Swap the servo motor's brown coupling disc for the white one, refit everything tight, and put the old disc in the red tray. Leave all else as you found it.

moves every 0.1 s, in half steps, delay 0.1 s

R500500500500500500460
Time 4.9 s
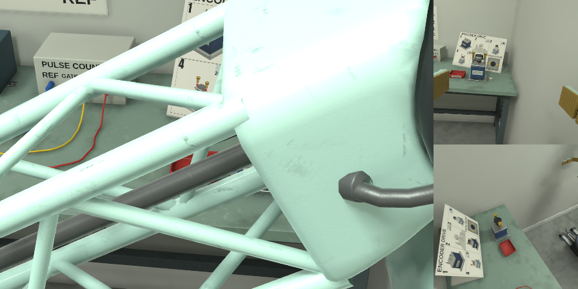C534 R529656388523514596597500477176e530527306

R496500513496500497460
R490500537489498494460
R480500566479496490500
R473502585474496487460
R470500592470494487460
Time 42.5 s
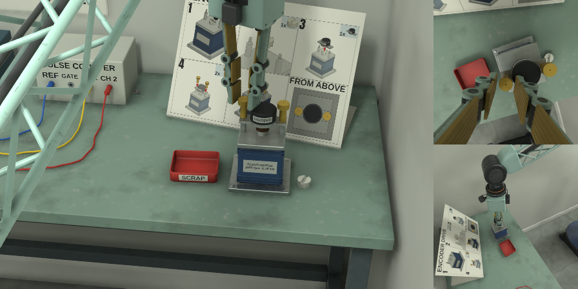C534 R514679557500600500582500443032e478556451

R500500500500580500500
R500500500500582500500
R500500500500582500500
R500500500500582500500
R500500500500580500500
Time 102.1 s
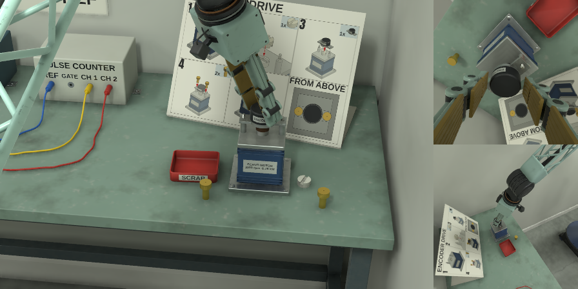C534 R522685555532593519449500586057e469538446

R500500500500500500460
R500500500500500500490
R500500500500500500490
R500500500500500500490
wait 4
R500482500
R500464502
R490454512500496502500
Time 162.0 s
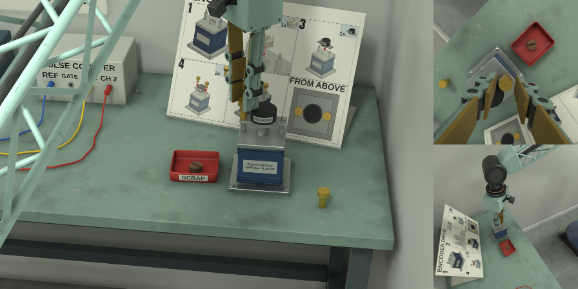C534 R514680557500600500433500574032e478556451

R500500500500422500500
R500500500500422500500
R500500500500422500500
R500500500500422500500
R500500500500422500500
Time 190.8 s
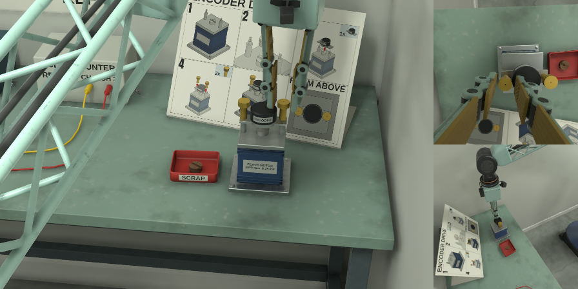C534 R533679554500600500402500522032e489564449

R500500500500420500500
R500500500500420500500
R500500500500422500500
R500500500500422500500
R500500500500422500500
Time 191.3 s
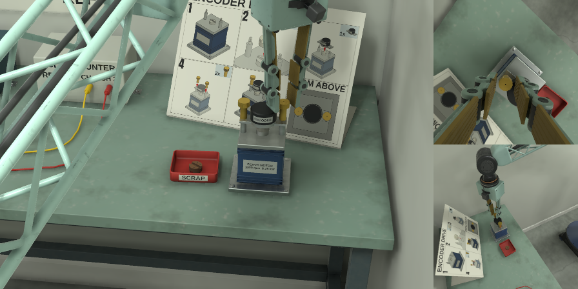C534 R533679554500600500417500444032e489564449

R500500500500422500500
R500500500500420500500
R500500500500420500500
R500500500500422500500
R500500500500422500500
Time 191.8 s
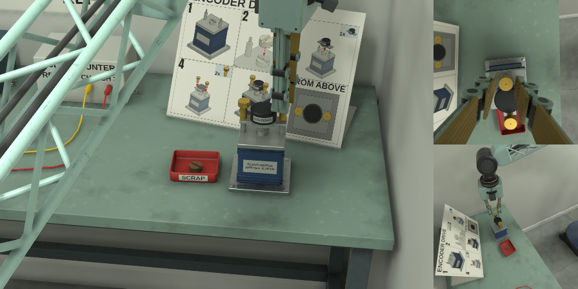C534 R533679554500600500471500404032e489564449

R500500500500422500500
R500500500500422500500
R500500500500426500500
R500500500500454500500
hold
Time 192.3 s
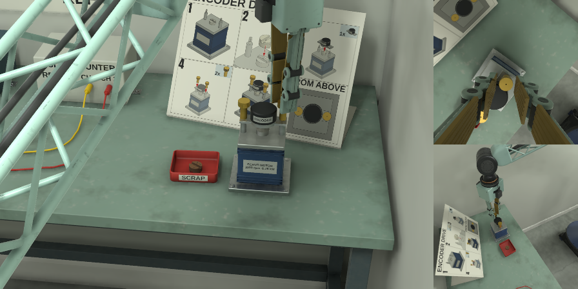C534 R533679554500600500546500411032e489564449

hold
hold
R500500500500504500467
R500500500500512500500
R500500500500538500500
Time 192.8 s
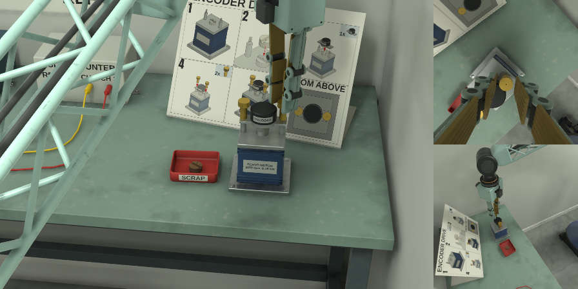C534 R533679554500600500547500412032e489564449

R500500500500564500500
R500500500500576500500
R500500500500580500500
R500500500500580500500
R500500500500578500500
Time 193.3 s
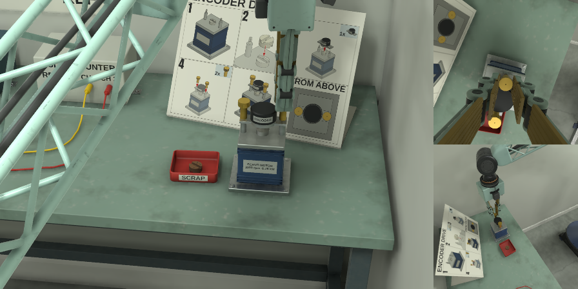C534 R533679554500600500493500400022e489564449

R500500500500578500500
R500500500500580500500
R500500500500580500500
R500500500500578500500
R500500500500578500500
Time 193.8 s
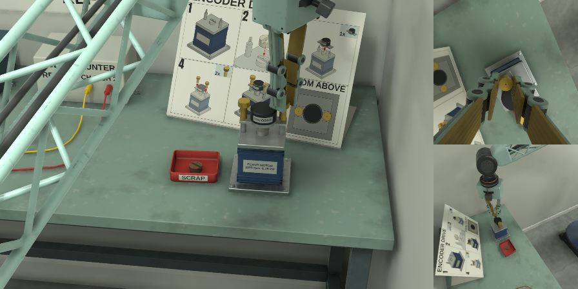C534 R533679554500600500427500432022e489564449

R500500500500578500500
R500500500500578500500
R500500500500580500500
R500500500500580500500
R500500500500578500500
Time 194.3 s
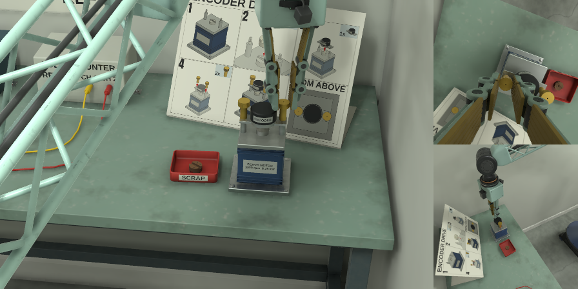C534 R533679554500600500400500499022e489564449

R500500500500578500500
R500500500500578500500
R500500500500580500500
R498500500500580500500
R498500500500578500500
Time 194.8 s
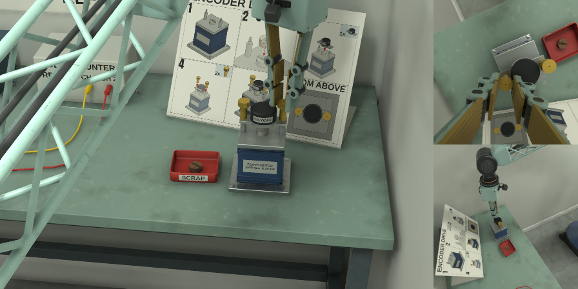C534 R533679554500600500426500567022e489564449

R500500500500578500500
R500500500500580500500
R500500500500578500500
R498500500500578500500
R498500500500578500500
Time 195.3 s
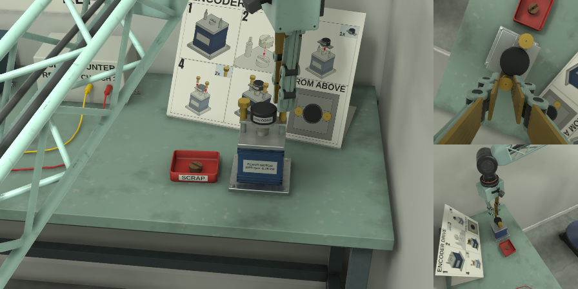C534 R533679554500600500490500600022e489564449

R498500502500580500500
R500500502500580500500
R500500502500578500500
R500500500502578500500
R500500502502580500500
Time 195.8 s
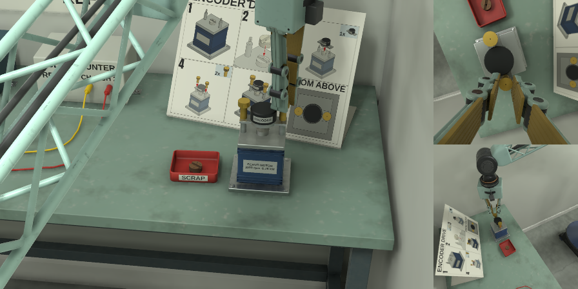C534 R533680554500600500560500580022e489564449

R500500502500580500500
R500500502500578500500
R500500502502578500500
R500500502502578500500
R500500502500574500500
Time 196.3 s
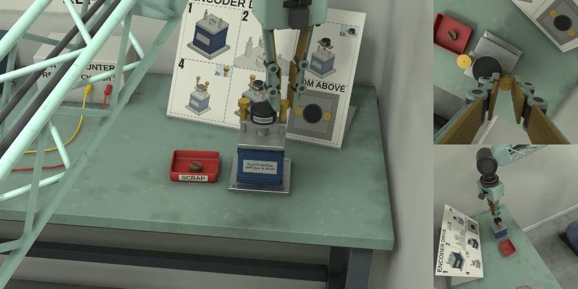C534 R533680554500600500598500518022e489564449

R500500502500546500500
R500500502500516500500
hold
hold
R500500502502496500510
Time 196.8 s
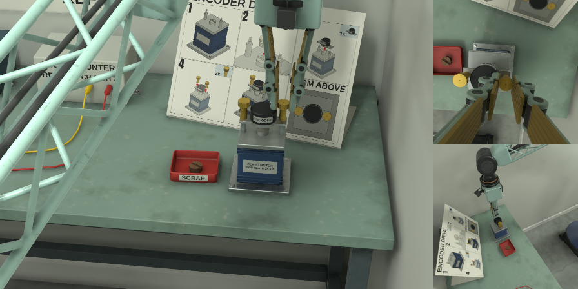C534 R533680554500600499598500482022e489564449

R500500502502488500500
R500500502500460500500
R500500502500434500500
R500500500500422500500
R500498498500420500500
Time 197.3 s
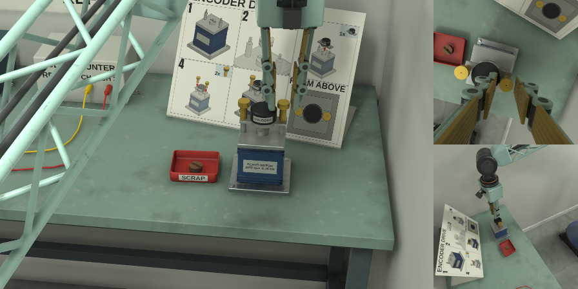C534 R533680555500600500600500509032e489564449

R500500500500420500500
R500500500500420500500
R500500500500422500500
R500500500500422500500
R500500500500422500500
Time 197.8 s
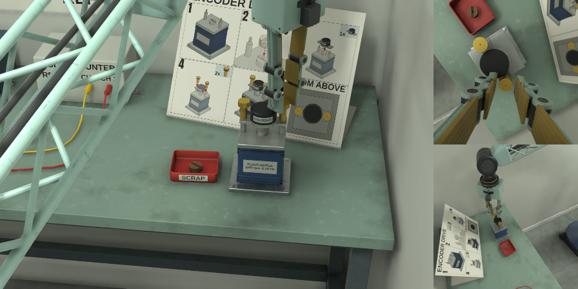C534 R533679554500600500567500575032e489564449

R500500500500422500500
R500500500500420500500
R500502500500420500500
R500502500500422500500
R500500500500422500500
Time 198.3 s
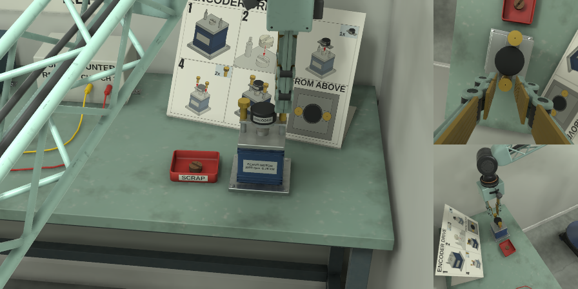C534 R533680555500600500498500600032e489564449

R500500500500422500500
R500500500500422500500
R500500500500420500500
R500500500500420500500
R500500498500422500500
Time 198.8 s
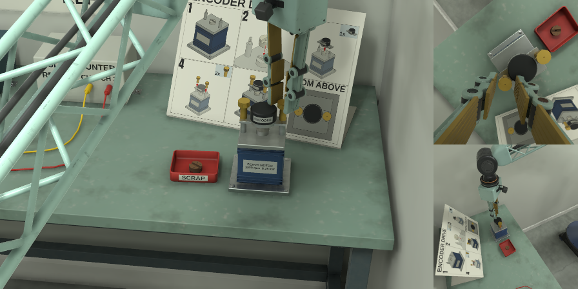C534 R533680555500600500431500572032e489564449

R500500500500422500500
R500500500500420500500
R500500500500420500500
R500500500500422500500
R502498500500422498500
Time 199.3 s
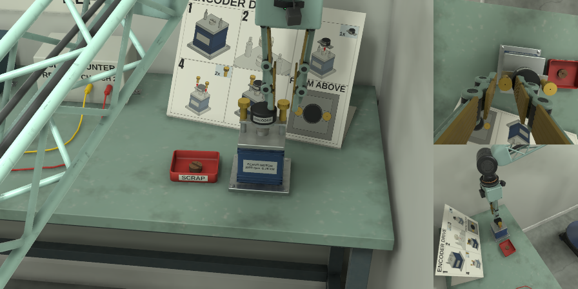C534 R533680554500600500400500506032e489564449

R500500500500422498500
R500498500500422500500
R500500500500422500500
R500502500500420500500
R500500500500420500500
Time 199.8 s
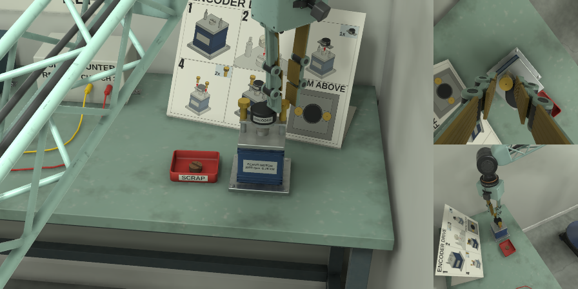C534 R533680554500600500422500438032e489564449

R500500500500422500500
R500502500500422500500
R500498500500422500500
R500500500500420500500
R500500500500420500500
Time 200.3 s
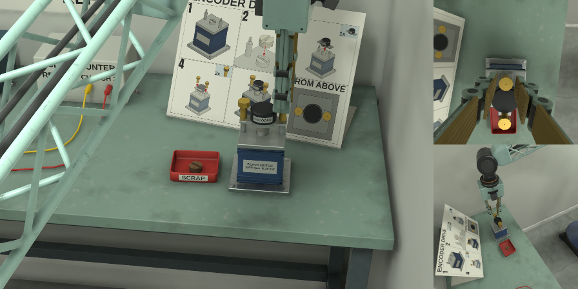C534 R533679554500600500485500401032e489564449

R500500500500422500500
R500500500500428500500
R500500500500454500500
hold
hold
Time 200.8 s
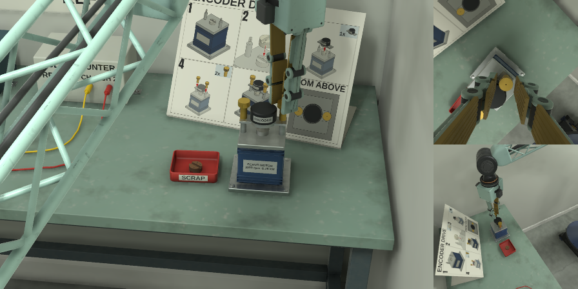C534 R533680554500600500547500412032e489564449

hold
R500500500500504500467
R500500500500512500500
R500500500500538500500
R500500500500564500500
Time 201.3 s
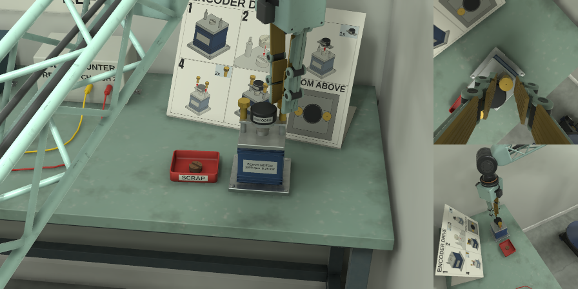C534 R533679554500600500545500411032e489564449

R500500500500576500500
R500500500500580500500
R500500500500580500500
R500500500500578500500
R500500500500578500500
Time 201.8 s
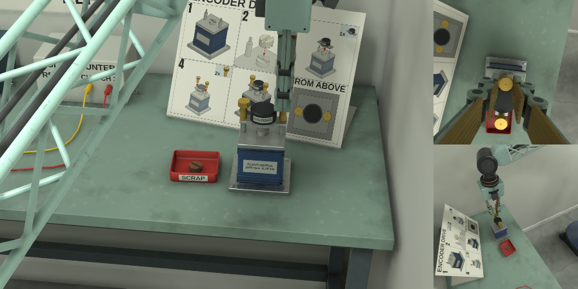C534 R533680554500600500471500404022e489563449

R500500500500580500500
R500500500500580500500
R500500500500578500500
R500500500500578500500
R500500500500578500500
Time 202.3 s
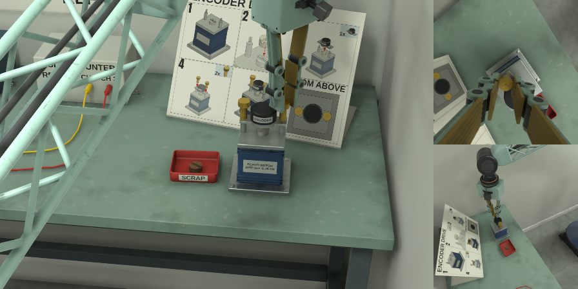C534 R533680554500600500414500449022e489563449

R500500500500578500500
R500500500500580500500
R500500500500580500500
R500500500500578500500
R500500500500578500500
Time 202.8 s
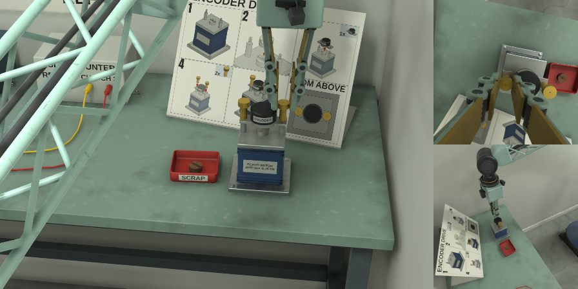C534 R533680554500600500401500514022e489564449

R500500500500578500500
R500500500500580500500
R500500500500580500500
R500500500500578500500
R500500500500578500500
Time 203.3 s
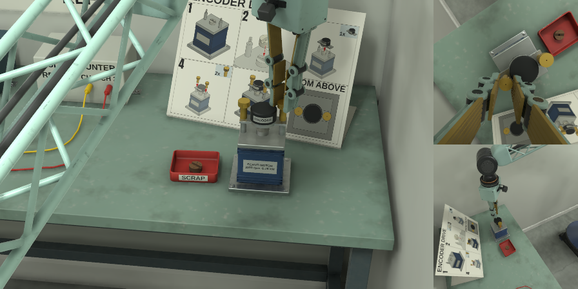C534 R533680554500600500436500577022e489564449

R500500500500580500500
R500500500500580500500
R500500500500578500500
R500500500500578500500
R500500500500578500500
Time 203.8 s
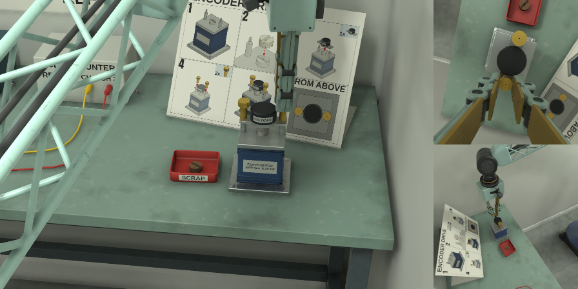C534 R533680554500600500505500600022e489564449

R500500502500580500500
R500500502500580500500
R500500502500578500500
R500500502500578500500
R500500502500580500500
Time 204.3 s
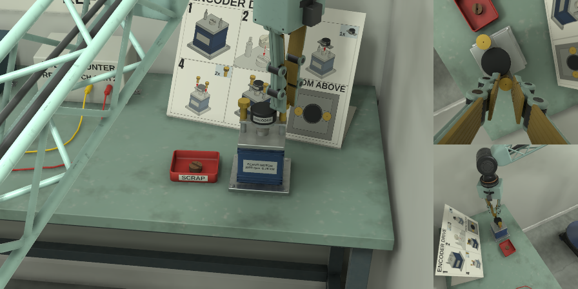C534 R533680554500600500571500570022e489564449

R500500502500580500500
R500500502502578500500
R500500502502578500500
R500500502500574500500
R500500502500546500500
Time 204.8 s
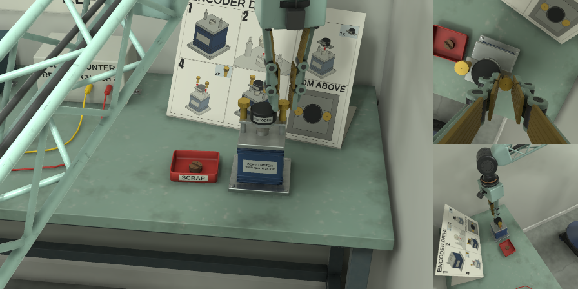C534 R533680554500600500600500503022e489564449

hold
hold
hold
R500500502500496500510
R500500502500488500500
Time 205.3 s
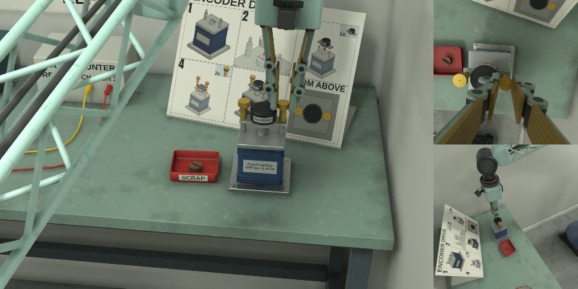C534 R533680554500600500599500483023e489564449

R500500502500462500500
R500500498500436500500
R500500498500422500500
R500500500500420500500
R500500502500420500500
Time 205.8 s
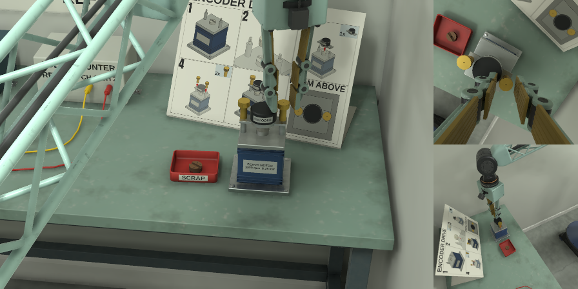C534 R533680554500600500595500531032e489564449

R500500500500422500500
R500500500500422500500
R500500500500422500500
R500502500500420500500
R500500500500420500500
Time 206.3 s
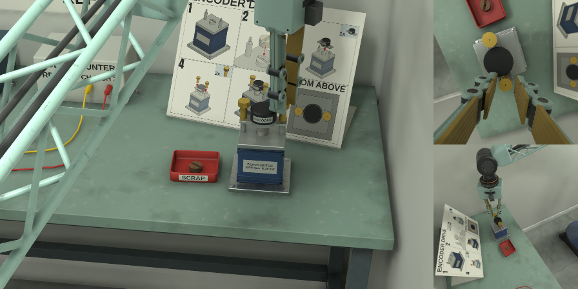C534 R533680555500600500549500587032e489564449

R500498500500422500500
R500500500500422500500
R500500500500422500500
R500500500500422500500
R500500500500422500500
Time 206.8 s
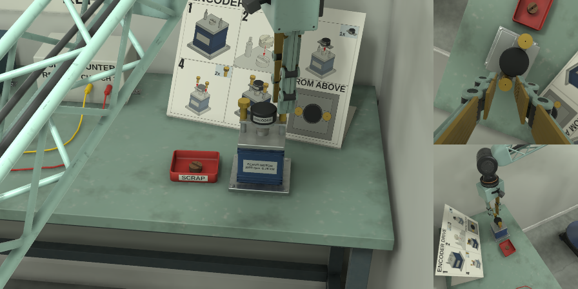C534 R533680555500600500470500595032e489564449

R500500500500422500500
R500500500500420500500
R500502500500420500500
R500502498500422500500
R500500498500422500500
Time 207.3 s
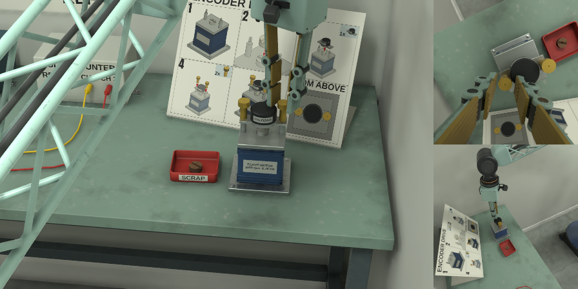C534 R533680555500600500417500556032e489564449

R500498500500422500500
R500500500500422500500
R500502500500422500500
R500500500500420500500
R500500500500420500500
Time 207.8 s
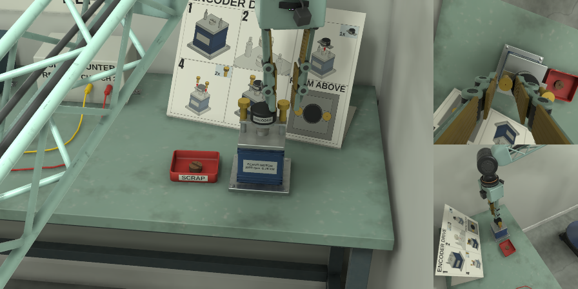C534 R533680554500600500401500485032e489563449

R500500500500422500500
R500500500500422500500
R500500500500422498500
R500500500500422498500
R500500500500422500500
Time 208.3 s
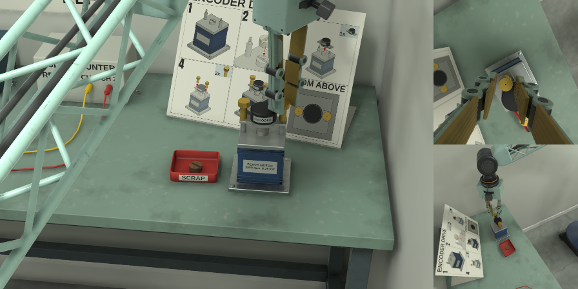C534 R533680554500600500443500418032e489563449

R500500500500420500500
R500500500500420500500
R500498500500422500500
R500500500500422500500
R500500500500422500500
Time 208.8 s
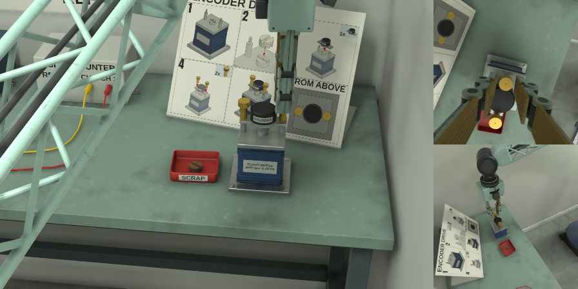C534 R533680554500600500506500400032e489564449

R500500500500426500500
R500502500500454500500
R500500500500484500500
hold
hold
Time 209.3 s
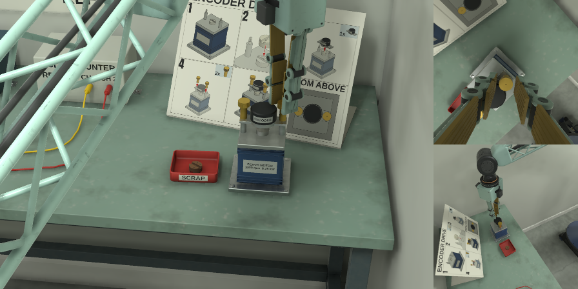C534 R533680554500600500548500412032e489564449

R500502500500504500468
R500502500500512500500
R500500500500538500500
R500500500500564500500
R500498502500578500500
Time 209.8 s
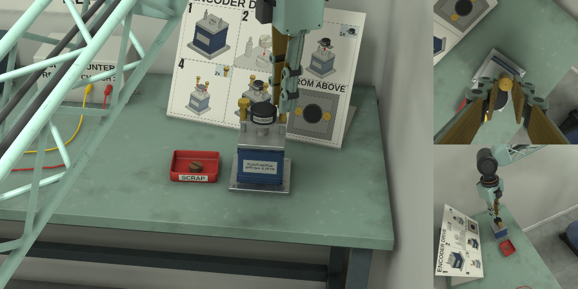C534 R533680554500600500529500404022e489564449

R500498500500580500500
R500498500500580500500
R500498500500578500500
R500498500500578500500
R500498500500578500500
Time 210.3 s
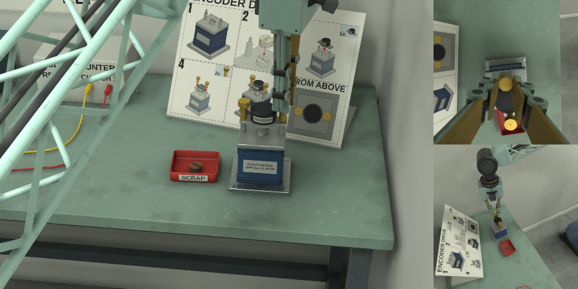C534 R533680554500600500457500410022e489564449

R500498500500580500500
R500498500500580500500
R500498500500578500500
R500498500500578500500
R500498500500580500500
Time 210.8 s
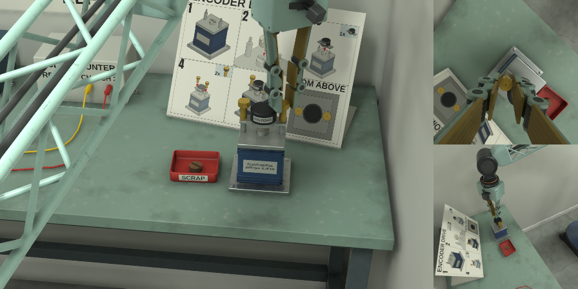C534 R533680554500600500407500462022e489564449

R500498500500580500500
R500498500500578500500
R500498500500578500500
R500498500500578500500
R500498500500578500500
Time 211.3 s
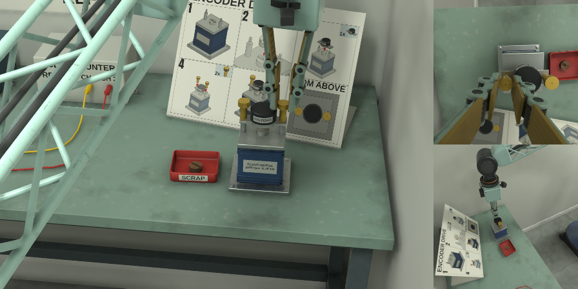C534 R533680554500600500406500535022e489564449

R500498500500580500500
R500498500500580500500
R498498500500578500500
R498498500500578500500
R498498500500578500500
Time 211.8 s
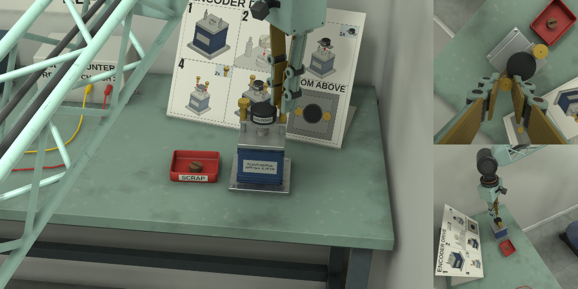C534 R533680554500600500455500589022e489564449

R500498500500578500500
R500498500500580500500
R500498500500580500500
R498498502500578500500
R498498502500578500500
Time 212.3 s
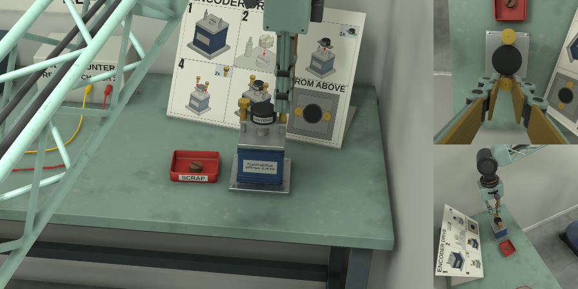C534 R533680554500600500528500596022e489564449

R498498502500578500500
R500498502500580500500
R500498502500580500500
R500498502500578500500
R500498502500578500500
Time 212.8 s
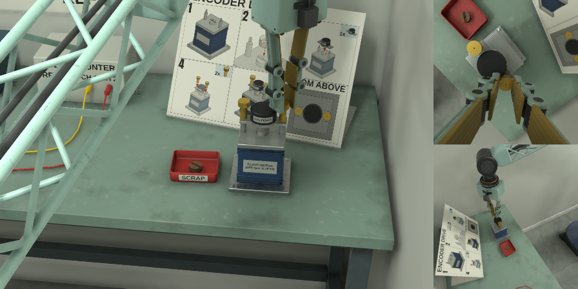C534 R533680554500600500585500552022e489564449

R500498502502580500500
R500498502502580500500
R500498502500574500500
R500498502500544500500
R500498502500516500500
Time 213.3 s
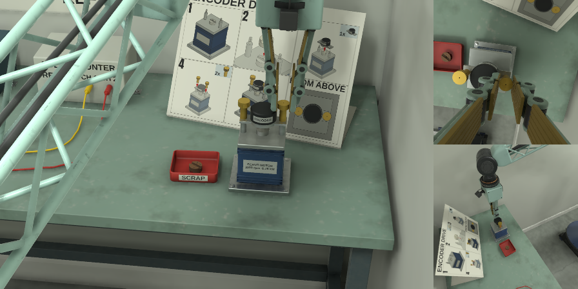C534 R533680554500600499599500485022e489564449

hold
hold
R500498502502496500510
R500498502502486500500
R500498502500460500500
